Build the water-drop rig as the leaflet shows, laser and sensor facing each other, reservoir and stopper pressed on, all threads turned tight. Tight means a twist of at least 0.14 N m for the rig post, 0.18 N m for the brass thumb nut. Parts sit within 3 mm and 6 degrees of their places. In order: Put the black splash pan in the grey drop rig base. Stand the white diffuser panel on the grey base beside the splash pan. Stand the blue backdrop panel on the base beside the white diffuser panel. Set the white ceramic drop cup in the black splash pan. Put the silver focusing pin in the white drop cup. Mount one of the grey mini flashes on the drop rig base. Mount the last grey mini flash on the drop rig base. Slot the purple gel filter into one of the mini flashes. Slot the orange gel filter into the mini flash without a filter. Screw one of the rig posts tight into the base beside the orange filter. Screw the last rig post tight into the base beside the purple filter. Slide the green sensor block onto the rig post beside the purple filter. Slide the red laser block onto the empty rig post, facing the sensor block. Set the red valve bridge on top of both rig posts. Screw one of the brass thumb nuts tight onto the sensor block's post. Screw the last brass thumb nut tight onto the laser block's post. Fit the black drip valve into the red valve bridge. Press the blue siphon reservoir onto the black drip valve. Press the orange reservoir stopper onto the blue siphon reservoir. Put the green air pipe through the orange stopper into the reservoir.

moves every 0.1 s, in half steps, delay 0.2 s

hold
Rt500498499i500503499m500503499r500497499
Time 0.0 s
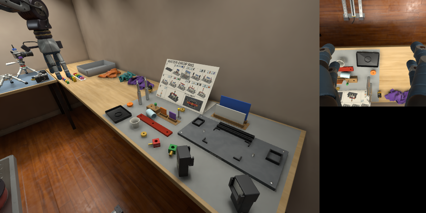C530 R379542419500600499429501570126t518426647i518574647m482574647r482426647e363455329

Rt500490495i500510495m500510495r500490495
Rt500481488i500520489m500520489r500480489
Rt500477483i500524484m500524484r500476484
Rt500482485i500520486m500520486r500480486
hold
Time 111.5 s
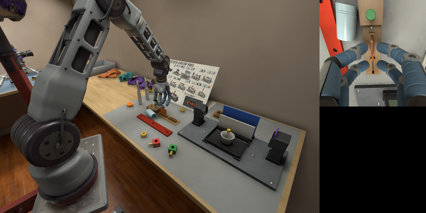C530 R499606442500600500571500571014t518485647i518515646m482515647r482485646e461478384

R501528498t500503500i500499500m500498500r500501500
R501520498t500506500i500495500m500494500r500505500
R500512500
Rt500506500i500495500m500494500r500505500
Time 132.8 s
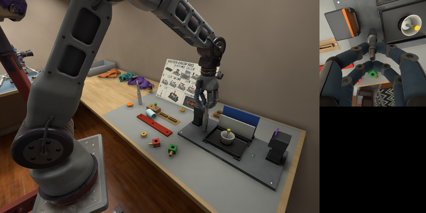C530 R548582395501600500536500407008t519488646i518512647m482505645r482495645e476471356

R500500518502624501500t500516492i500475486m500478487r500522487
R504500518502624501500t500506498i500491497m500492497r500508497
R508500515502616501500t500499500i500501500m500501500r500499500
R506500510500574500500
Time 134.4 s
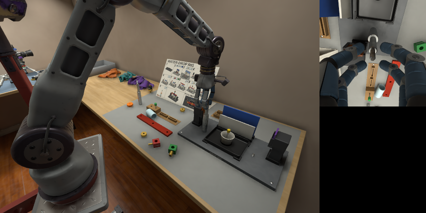C530 R548583399500600500458500409025t519479646i518520647m482520647r482480647e476472357

R500498482500376500500
R503500481498376499500
R507500481498376499500
R513500484498378499500
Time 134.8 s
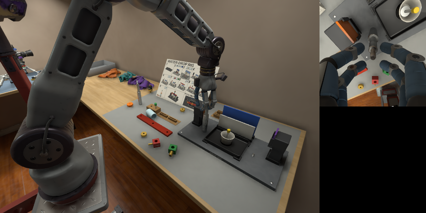C530 R547582395500600500545500411025t519479646i518520647m482521647r482480647e476471356

R514500489500378500500
R517500493500376500500
R518500496498376499500
R518500500498376499500
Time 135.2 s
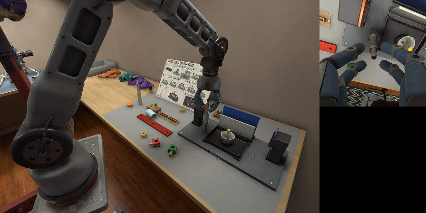C530 R550582393500600500598500479025t519479646i518520647m482521647r482480647e477472355

R518500504498376499500
R519500507500378500500
R515500510500378500500
R512500513498376499500
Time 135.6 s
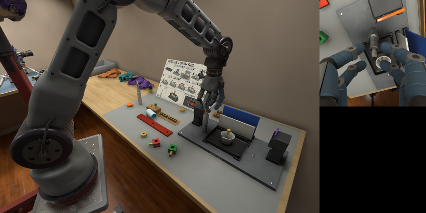C530 R554582393500600500578500563025t519479646i518520647m482521647r482480647e480474355

R507500517499376497500
R504500520500376500500
R502500519500376500500
R497500519498376499500t500503500i500497500m500497500r500503500
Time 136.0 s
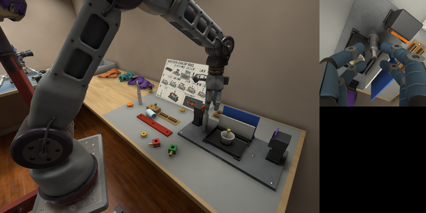C530 R556582396500600500499500600025t519479646i518520647m482521647r482480647e481475357

R491500518498378499500t500504500i500495500m500495500r500505500
R487500516498378499500t500504500i500495500
R486500511500376500500t500504500i500495500m500495500r500505500
R485500508500376500500t500504500i500495500m500495500r500505500
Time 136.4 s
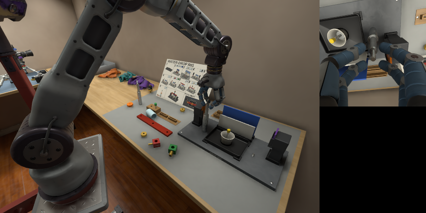C530 R554582400500600500422500562018t519483646i518517647m482517647r482483647e481476359

R484500505500376500500t500504500i500495500m500495500r500505500
R485500504501398498500t500504500i500499500m500495500r500505500
R491500500501442498500t500502500m500495500r500505500
R496500498498478499500t500499500m500495500r500505500
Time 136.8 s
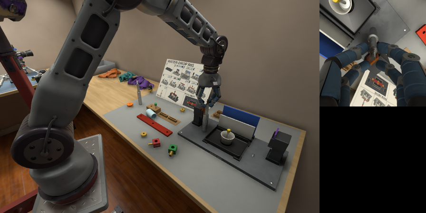C530 R551582401500600500401500483012t519487647i518515648m482512647r482488647e479474359

Rm500495500r500505500
Rt500503499i500494498m500496499r500504499
Rt500513495i500482492m500485492r500515492
Rt500521490i500471485m500475484r500525484
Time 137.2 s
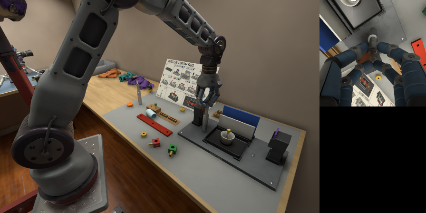C530 R551582401500600500404500473013t519486647i518515647m482507647r482493647e479474359

R504500502502522501500t499523488i500467481m500471481r500529481
R511500501502568501500
R516500499502608501500
R518500496500622500500t500521489
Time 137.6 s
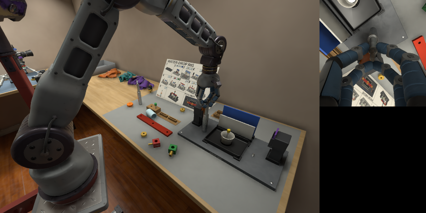C530 R552583401500600500400500495008t518489646i518513646m482505645r482495645e479475359

R516498490500624500500
R515498487502624501500
R512500486502624501500
R509500482500624500500
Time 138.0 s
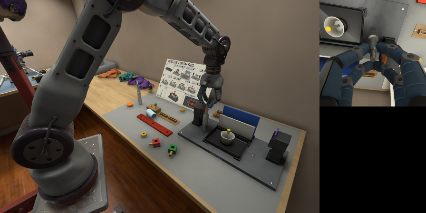C530 R555583400500600500433500574008t518489646i518513646m482505645r482495645e481476359

R503498481500624500500
R499498479502624501500
R496500480502624501500
R491500482502624501500
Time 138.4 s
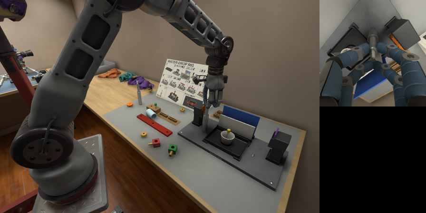C530 R556583396500600500516500599008t518489646i518513646m482505645r482495645e481475357

R487500485500624500500
R485498486501624503500
R483498489501622503500
R480500495502622501500
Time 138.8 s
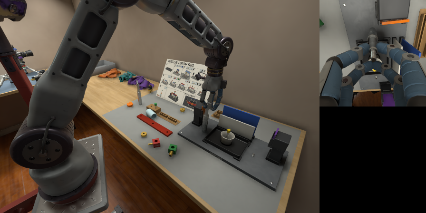C530 R553583393500600500587500549008t518489646i518513646m482505645r482495645e479473355

R480500499500624500500
R481498502499624502500i499468482
R481498506501624503500t501521489i499468481
R484500510502624501500i499468482
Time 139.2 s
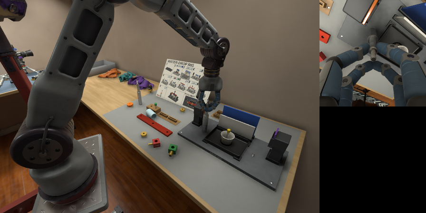C530 R550583393500600500593500463008t518489646i518513646m482505645r482495645e477472355

R487500513502624501500i499468482
R490498515502624501500t500521489i499468482
R494498517500624500500i499468482
R497500519499624502500i499468482
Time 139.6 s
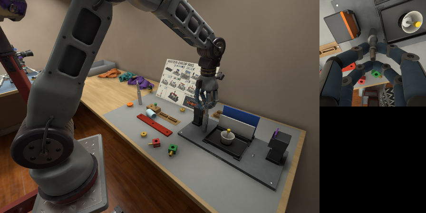C530 R548583396500600500529500404008t519489646i518513646m482505645r482495645e476471356

R503500517502624501500t500512495i499481492m500484492r500516492
R507498517502624501500t500501500i500498500m500498500r500502500
R507498513502602501500t500499500i500501500m500501500r500499500
R504500506500554500500
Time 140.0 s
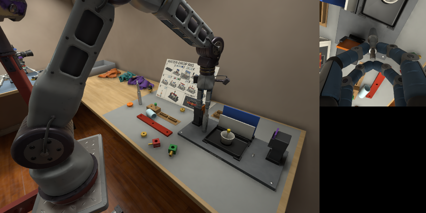C530 R548583400500600500443500418010t519488647i518513647m482506646r482495646e477473358

R501500503500516500500t500500499i500500499m500500499r500500499
Rt500500499i500501499m500500499r500500499
Rt500496500i500504500m500503500r500497500
Rt500491500i500508500m500511501r500488501
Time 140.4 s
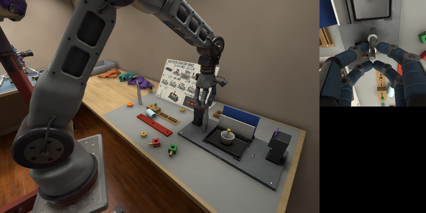C530 R549583400500600500425500434013t519486646i518515647m482507646r482493646e477473358

Ri500507500m500512501r500488501
R498500499500494500500t500496500i500503500
R496500496500456500500t500501500i500499500r500495500
R492500489498410499500
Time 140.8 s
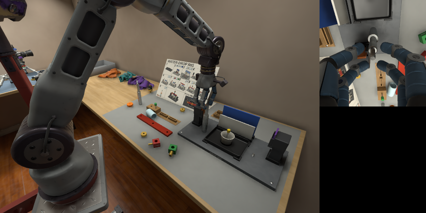C530 R549583400500600500426500432028t519478646i518522647m482518646r482482646e477473358

R492500485498384499500i500499500m500501500
R493502483500378500500m500501500
R498500481500376500500
R501500480498376499500
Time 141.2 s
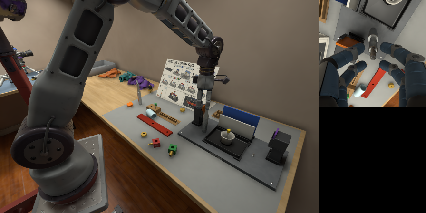C530 R547583398500600500492500400025t519480646i518521647m482520646r482480646e476472357

R505500480498376499500
R510500485498376499500
R513500487500378500500
R516500490500378500500
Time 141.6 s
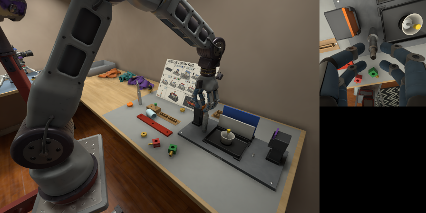C530 R548583394500600500573500431025t519480646i518521647m482520646r482480646e476471355

R519500494498376499500
R519500498498376499500
R517500502498376499500
R517500506500378500500
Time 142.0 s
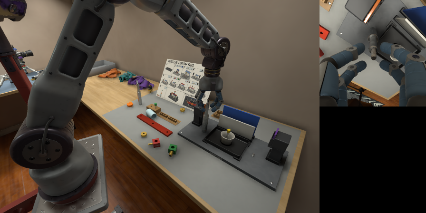C530 R552583393500600500599500513025t519480646i518521647m482520646r482480646e478473355

R515500510500378500500
R514500512498376499500
R510500516498376499500
R506500519500376500500
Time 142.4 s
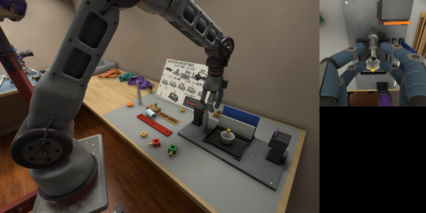C530 R555583394500600500552500585025t519480646i518521647m482520646r482480646e481475356

R502500519500378500500
R500500518499378497500t500501500i500498500m500499500r500501500
R496500518499376497500t500504500i500495500m500495500r500504500
R489500517500376500500t500504500i500495500
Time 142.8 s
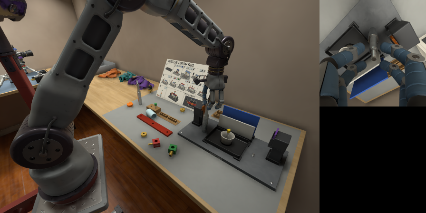C530 R556583398500600500466500594024t519480646i518520647m482520646r482480646e482476358

R487500513500376500500t500504500i500495500m500495500r500504500
R484500510498378499500t500504500i500495500m500495500r500504500
R483498507498378499500t500504500i500495500m500495500r500504500
R483500503498382499500t500504500i500500499m500495500r500504500
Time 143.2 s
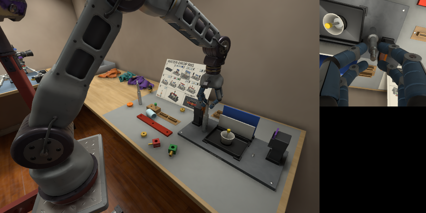C530 R553583401500600500406500533015t519485646i518515647m482515647r482484646e480476359

R488500501500418500500t500499500i500500499m500495500r500504500
R494500499500462500500m500495500r500504500
R498500499500488500500m500495500r500504500
R500500500m500495500r500505500
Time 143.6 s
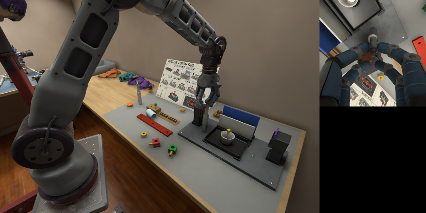C530 R551583401500600500403500474014t519486647i518516647m482509647r482489646e479474359

Rr500505500
Rr500505500
Rt500507497i500490496m500490495r500509495
Rt500515493i500478490m500478487r500520488
Rt500522489i500468483m500468479r500530480
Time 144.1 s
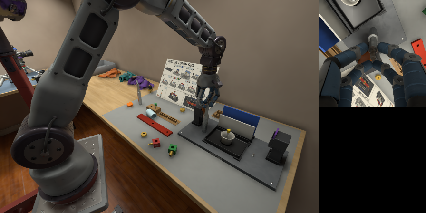C530 R551583401500600500404500473015t519485646i518516647m482506647r482493647e479474359

Rt500520490m500470480r500529481
Rr500528482
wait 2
R507498499500550500500
R516500499500600500500
